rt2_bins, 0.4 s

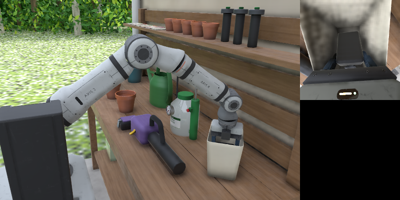R -14 -661 94, 13 -11 -99, -64 -77 0, 75. Camera -747 -55 637, 87 -34 -35, -37 -93 0

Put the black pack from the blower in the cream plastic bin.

0 128 128 116 131 130 128 47
